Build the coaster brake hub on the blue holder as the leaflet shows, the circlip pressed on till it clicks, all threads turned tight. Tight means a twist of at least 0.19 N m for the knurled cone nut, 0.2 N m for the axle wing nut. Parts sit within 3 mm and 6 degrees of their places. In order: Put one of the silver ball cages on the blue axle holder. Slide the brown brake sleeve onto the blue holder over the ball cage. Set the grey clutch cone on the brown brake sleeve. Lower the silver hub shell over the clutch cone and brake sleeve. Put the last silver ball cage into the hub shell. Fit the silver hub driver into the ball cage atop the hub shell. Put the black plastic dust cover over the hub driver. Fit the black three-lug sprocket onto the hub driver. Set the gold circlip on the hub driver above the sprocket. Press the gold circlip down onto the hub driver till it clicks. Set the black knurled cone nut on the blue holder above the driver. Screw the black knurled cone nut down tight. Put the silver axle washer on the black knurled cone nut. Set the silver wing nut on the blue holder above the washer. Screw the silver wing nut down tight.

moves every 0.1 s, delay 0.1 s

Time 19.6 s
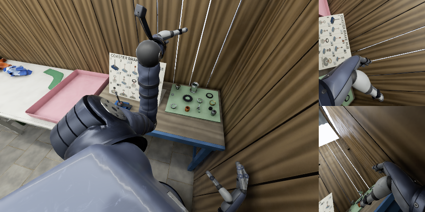C551 R562631275477491597589457517096t515488623i521606624m504606625r487607622l472604602e521627156 L515547384578493562554460426096t515512623i521394624m504394625r487393622l472396602e485620323 E552551

hold
B496500501
B485500505
B470500511
B457499515
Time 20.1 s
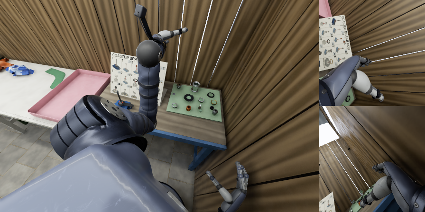C551 R561632275477492597589458517096t515488623i521606624m504606625r487607622l472604602e520626156 L515547384578493562555460426096t515512623i521394624m504394625r487393622l472396602e485620323 E552551

B448499518
B444499519
B444499519
B448499517
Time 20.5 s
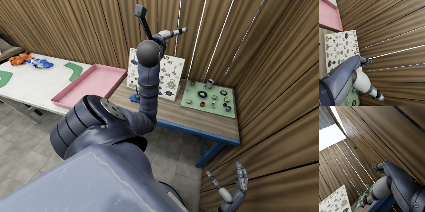C551 R562631275477491597589457517096t515488623i521606624m504606625r487607622l472604602e524627158 L515547384578493562554460426096t515512623i521394624m504394625r487393622l472396602e489620325 E552551

B457499514
B470500510
B484500504
B495500503
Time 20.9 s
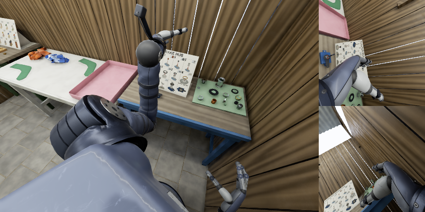C551 R562631275477491597589457517096t515488623i521606624m504606625r487607622l472604602e523627158 L515546384578492561554460426096t515512623i521394624m504394625r487393622l472396602e487620324 E552551

B500500507
B500500514
B499500521
L495499498 B499500528
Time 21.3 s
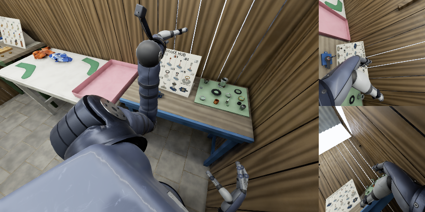C551 R562631275477491597589457517096t515488623i521606624m504606625r487607622l472604602e520627156 L515547384578493562555460426096t515512623i521394624m504394625r487393622l472396602e485620323 E552551

B498500534
B498500539
L501500501 B497500545
B497500551
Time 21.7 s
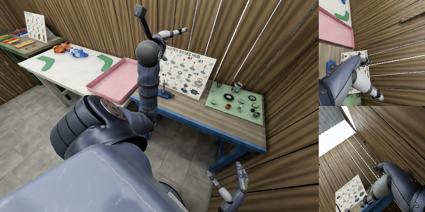C551 R562631275477491597589457517096t515488623i521606624m504606625r487607622l472604602e520627156 L515547384578493562554460426096t515512623i521394624m504394625r487393622l472396602e486620323 E552551

R498499500 B497500556
B496500560
B496500565
R500500500 B496500569
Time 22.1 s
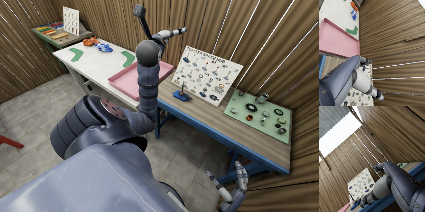C551 R562631275477491597589457517096t515488623i521606624m504606625r487607622l472604602e520627156 L515547384578493562554460426096t515512623i521394624m504394625r487393622l472396602e487620323 E552551

L499500500 B495500573
B495500576
B495500578
B495500580
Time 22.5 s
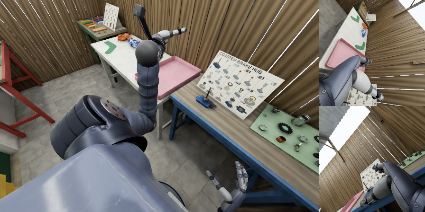C551 R562631275477491597589457517096t515488623i521606624m504606625r487607622l472604602e519627156 L514547384579493562554460426096t515512623i521394624m504394625r487393622l472396602e488620323 E552551

B495500582
B495499584
R500500500 B495499584
B495499583
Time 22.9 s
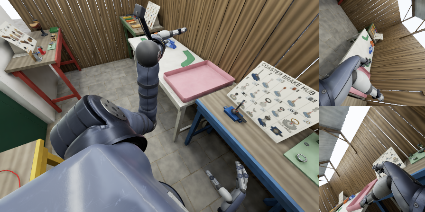C551 R562631275477491597589457517096t515488623i521606624m504606625r487607622l472604602e519627156 L514547384579493562554460426096t515512623i521394624m504394625r487393622l472396602e488620323 E552551

B495499582
B495499582
B495499580
B495500578
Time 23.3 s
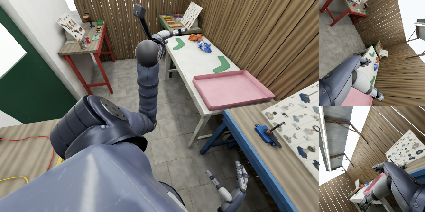C551 R562631275477491597589457517096t515488623i521606624m504606625r487607622l472604602e519627156 L514547384579493561554460426096t515512623i521394624m504394625r487393622l472396602e488620323 E552551

B495500574
B495500571
B496500568
B497500564
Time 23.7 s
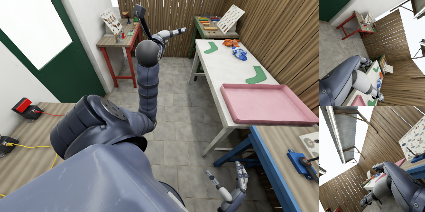C551 R562631275477491597589457517096t515488623i521606624m504606625r487607622l472604602e520627156 L514547384579493561554460426096t515512623i521394624m504394625r487393622l472396602e487620323 E552551

B497500559
L501500500 B496500554
B497500549
B497500543
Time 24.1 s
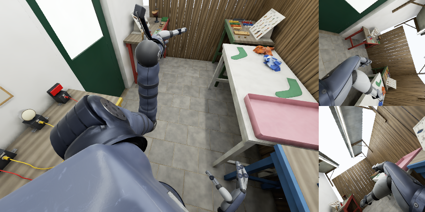C551 R562631275477491597589457517096t515488623i521606624m504606625r487607622l472604602e520627156 L514547384579493562554460426096t515512623i521394624m504394625r487393622l472396602e486620323 E552551

L501500499 B498500537
R501500499 B498500531
L502500500 B498500524
B499500518
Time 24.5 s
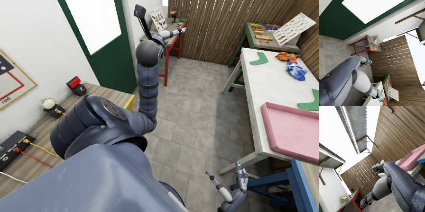C551 R562631275477491597589457517096t515488623i521606624m504606625r487607622l472604602e521627156 L515547384578493562554460426096t515512623i521394624m504394625r487393622l472396602e486620323 E552551

R500500499 L501499499 B500500511
hold
B503500496
B509500486
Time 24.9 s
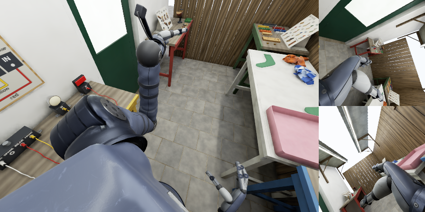C551 R562631275477491597589457517096t515488623i521606624m504606625r487607622l472604602e521627156 L515547384579493562554460426096t515512623i521394624m504394625r487393622l472396602e485620323 E552551

B517499475
L504501502 B525499464
R504501501 B531499456
B537498448
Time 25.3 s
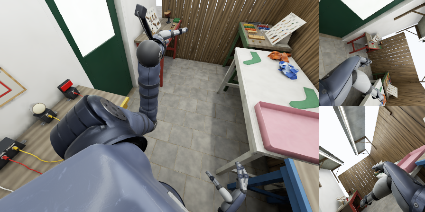C551 R562631275477491597589457517096t515488623i521606624m504606625r487607622l472604602e521627156 L515547384579493561554460426096t515512623i521394624m504394625r487393622l472396602e483620322 E552551

L502500500 B542497440
L502500499 B547497434
B550497430
B553496426
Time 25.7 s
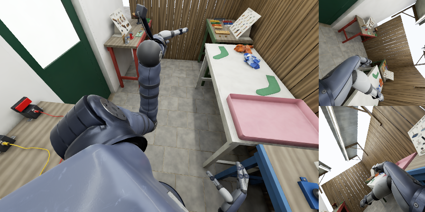C551 R562631275477491597589457517096t515488623i521606624m504606625r487607622l472604602e521627155 L516547384579493561554460426096t515512623i521394624m504394625r487393622l472396602e481620321 E552551

L502500500 B554496423
B555496423
R500500498 B554496424
B553496426
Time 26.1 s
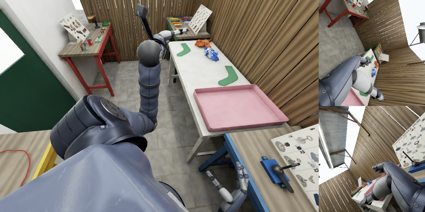C551 R562631275477491597589457517096t515488623i521606624m504606625r487607622l472604602e521627155 L516547384579493562554460426096t515512623i521394624m504394625r487393622l472396602e480620320 E552551

L500499498 B551496429
B547497434
B542497441
L498499498 B537497448
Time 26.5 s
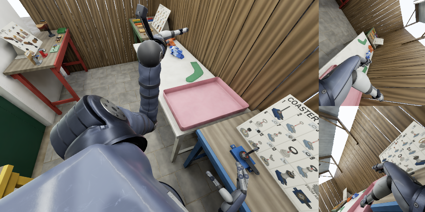C551 R562631274477491597589457517096t515488623i521606624m504606625r487607622l472604602e520626155 L516547384578493562554460426096t515512623i521394624m504394625r487393622l472396602e481620321 E552551

B531498457
L497499498 B525498468
B518499477
R498499500 B510499486
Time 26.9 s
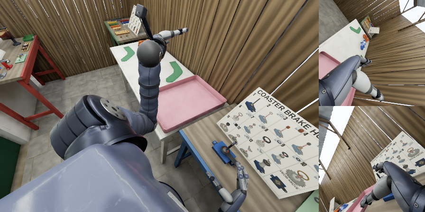C551 R562631275477491597589457517096t515488623i521606624m504606625r487607622l472604602e520626155 L515547384578493562554460426096t515512623i521394624m504394625r487393622l472396602e483620322 E552551

L496499499
hold
hold
hold
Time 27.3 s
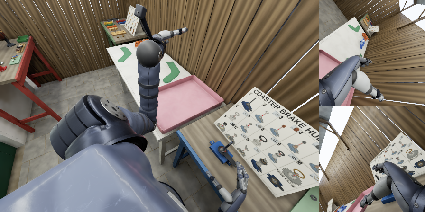C551 R562631275477491597589457517096t515488623i521606624m504606625r487607622l472604602e522627156 L515547384578493562554460426096t515512623i521394624m504394625r487393622l472396602e485620323 E552551

R501501501
hold
hold
hold
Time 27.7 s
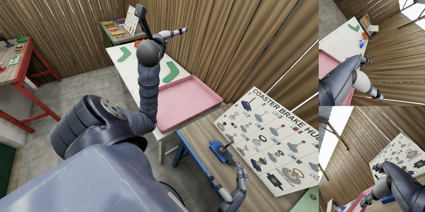C551 R562631275477491597589457517096t515488623i521606624m504606625r487607622l472604602e521627156 L515547384578493562554460426096t515512623i521394624m504394625r487393622l472396602e485620323 E552551

B500500500 E497500
E482501
E457502
E427503
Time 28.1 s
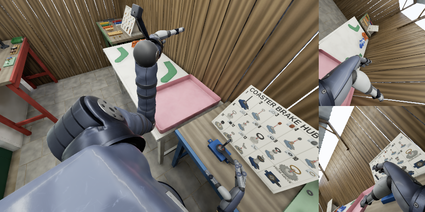C551 R560631277473491596588457521096t515488623i521606624m504606625r487607622l472604602e524627157 L509547384576493565557460428096t515512623i521394624m504394625r487393622l472396602e481620322 E549551

E397505
E372506
E354507
E344507
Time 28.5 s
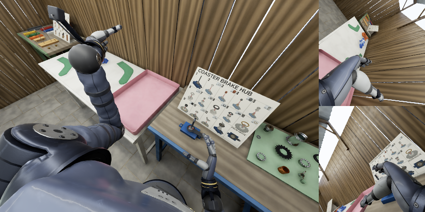C552 R533631300434491574570457557096t515488623i521606624m504606625r487607622l472604602e554626176 L440546374540493591583460461096t515512623i521394624m504394625r487393622l472396602e443620306 E523552

E343507
E350507
E366506
E389505
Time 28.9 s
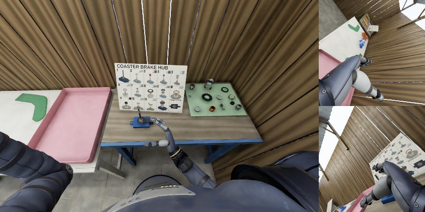C554 R482630307402491516518457588096t515488623i521606624m504606625r487607622l472604602e576626224 L364546306474493596589460522096t515512623i521394624m504394625r487393622l472396602e408619255 E484554

E418504
E451502
hold
hold
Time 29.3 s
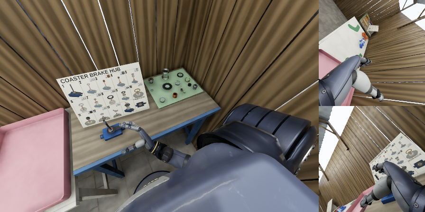C555 R458630297402491482487457589096t515488623i521606624m504606625r487607622l472604602e574625251 L347546256442493581577460551096t515512623i521394624m504394625r487393622l472396602e406619223 E465555

hold
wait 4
Ri499500500m500495500r500499500
Ri497500500m500471496r500482501l500495503
Ri495500500m501447477r501452490l503467506
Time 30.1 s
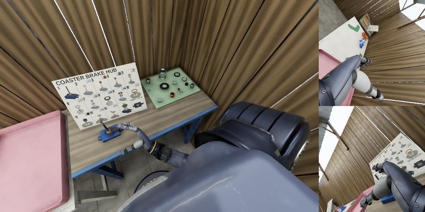C555 R456630297402491480486457589096t515488623i521606624m504605625r487606622l472604602e574625252 L346546253441493580576460552096t515512623i521394624m504394625r487393622l472396602e406619221 E464555

Ri495500500m502448460r502438461l507440489
Rm502469456r502457449l507443460
Rm501489472r501483462l502471455
Rr501498481
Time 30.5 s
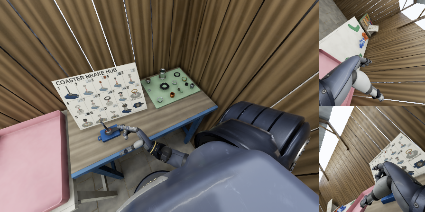C555 R456630297402491480486457589073t515488623i515605624m506546587r489542586l478544591e574625252 L346546253441493580576460552096t515512623i521394624m504394625r487393622l472396602e406619221 E464555

Rm500499496l500501489
Rr500500495l501500495
Rr500500498l501500497
hold
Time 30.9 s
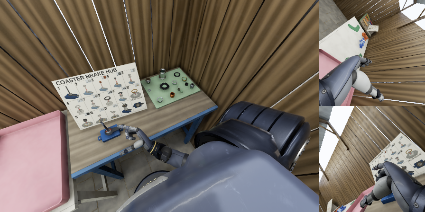C555 R456630297402491480486457589072t515488623i515605624m506543574r490540567l478539561e574625252 L346546253441493580576460552096t515512623i521394624m504394625r487393622l472396602e406619221 E464555

hold
R500501502500500499500
R500502505499501497500
R501504510499502495500
R502507516498503493500
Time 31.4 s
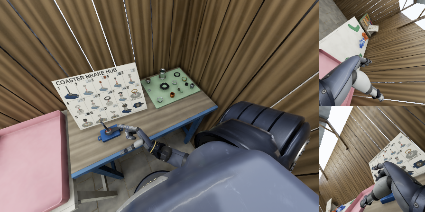C555 R456631298402493481485458590072t515488623i515605624m506543574r490540566l479539560e574625252 L346546253441493580576460552096t515512623i521394624m504394625r487393622l472396602e406619221 E464555

R503508522497503490500
R505510526497504487500
R507512530496506486500
R511513534495508484500
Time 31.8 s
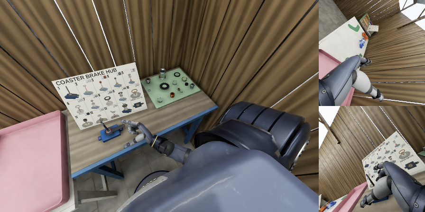C555 R458635307401507486484464592072t515488623i515605624m506543574r490540566l479539560e576625255 L346546253441493580576460552096t515512623i521394624m504394625r487393622l472396602e406619221 E464555

R515512537495509482500
R520512538494510482500
R525511539493511482500
R529510539493513481500e507497508
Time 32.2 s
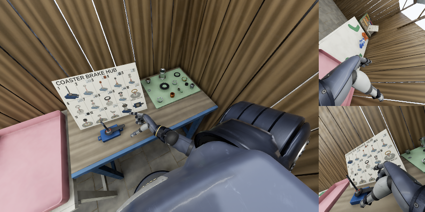C555 R465641323405531496488476596072t515488623i515605624m506543574r490540566l479539560e579624258 L346546253441493580576460552096t515512623i521394624m504394625r487393622l472396602e406619221 E464555

R533507537493514481500e507497509
R537504535493515482500
R540501531493515482500
R542498527493515483500e507497510
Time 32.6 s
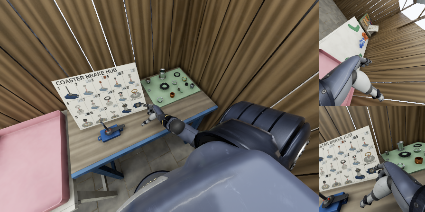C555 R480646340418556509503488599072t515488623i515605624m506543574r490540566l479539560e582623262 L346546253441493580576460552096t515512623i521394624m504394625r487393622l472396602e406619221 E464555

R542496523493515485500e508496511
R540494519493515486500e505497509
R538493514494514488500e504497508
R535492510495513490500e504498507
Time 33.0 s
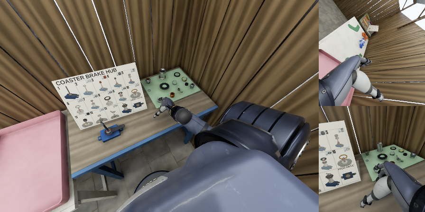C555 R499645351437575519524496597072t515488623i515605624m506543574r490540566l479539560e585621266 L346546253441493580576460552096t515512623i521394624m504394625r487393622l472396602e406619221 E464555

R531492507495511491500e503498506
R526492505496510492500e502498506
R520493503497508494500e502499505
R514495501498505496500e501499503
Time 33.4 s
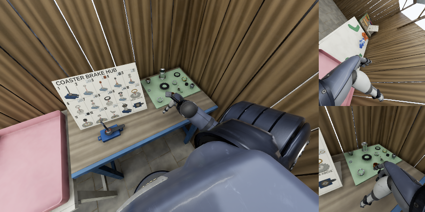C555 R514642354451584523541499591072t515488623i515605624m506543574r490540566l479539560e587620268 L346546253441493580576460552096t515512623i521394624m504394625r487393622l472396602e406619221 E464555

R509497501499503497500e501500502
Re500500501
R500500500500501500500
hold
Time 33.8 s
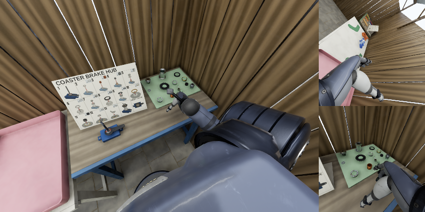C555 R518640355456587524545498589072t515488623i515605624m506543574r490540566l479539560e588619269 L346546253441493580576460552096t515512623i521394624m504394625r487393622l472396602e406619221 E464555

hold
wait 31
R500501501t500501500i500498501
R496504508t500509502i500485502
R491509517t500512501i500483499
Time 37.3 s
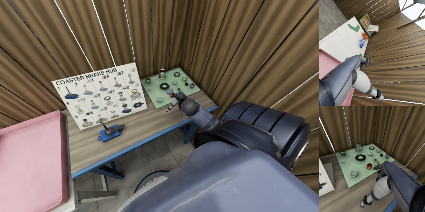C555 R518640355456586524546499589071t515488623i515605624m506543574r490540566l479539560e587620269 L346546253441493580576460552096t515512623i521394624m504394625r487393622l472396602e406619221 E464555

R487515526t500514500i500487497
R484518531t500511495i500490486e483508526
R485517530t500511489i500495492
R488514525t500510485i500497492
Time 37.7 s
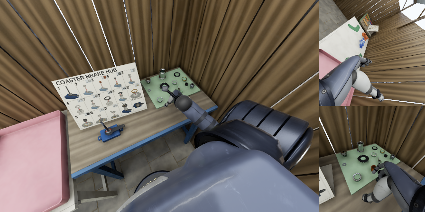C555 R513646365456587524546499589045t515504623i515585620m506543574r490540566l479539560e581623277 L346546253441493580576460552096t515512623i521394624m504394625r487393622l472396602e406619221 E464555

R491509517t500509492i500497498
R494505510t500511501i502486492m500500498r500500498l500500498
R497502505t500500498i500498496m500501500r500500499l501500500
Rt500504496i500498500m500500499l500500499
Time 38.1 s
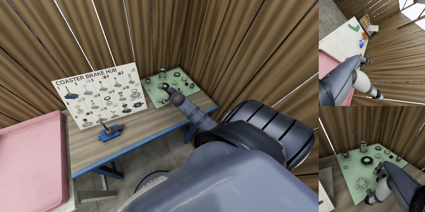C555 R509651374456587524546499589029t515517612i516577611m506543574r490540566l479539559e575625283 L346545253441493580576460552096t515512623i521394624m504394625r487393622l472396602e406619221 E464555

Rt500496495i499506500m500500501r500500501l500500501
hold
Ri500503499
hold
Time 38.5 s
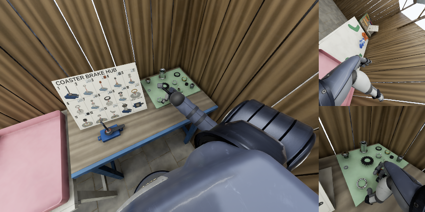C555 R509651374456586524546499589029t516516608i516578609m506543574r490540566l479539559e575625284 L346545253441493580576460552096t515512623i521394624m504394625r487393622l472396602e406619221 E464555

R499501501
R495506503
R489511506
R485515508
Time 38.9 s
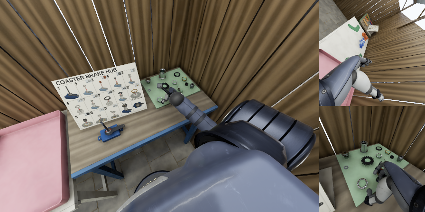C555 R508652375456586524546499589032t516515608i516579609m506543574r490540566l478539559e574625284 L346545253441493580576460552096t515512623i521394624m504394625r487393622l472396602e406619222 E464555

R484516509500499500500
R488515507
R492514504
R496512502
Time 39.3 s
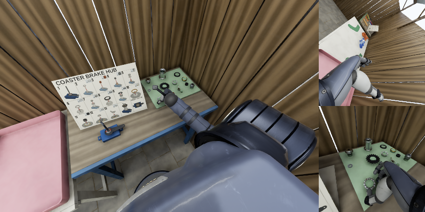C555 R502659378456587524545499589032t516515608i516579609m506543574r490540566l478539559e568627286 L346546253441493580576460552096t515512623i521394624m504394625r487393622l472396602e406619221 E464555

R498508501e498500502
R499504500e500499502
hold
R500500500
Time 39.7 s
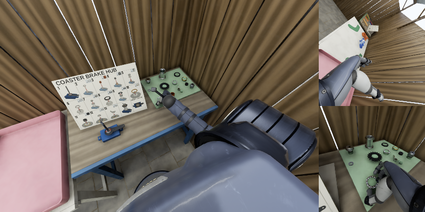C555 R500663379456587524545499589032t516515608i516579609m506543574r490540566l478539559e566628287 L346545253441493580576460552096t515512623i521394624m504394625r487393622l472396602e406619221 E464555

Rt501503498i501496498
Rt501504498i501495498
Rt500504499
Rt500505500i500495500
Ri500495500
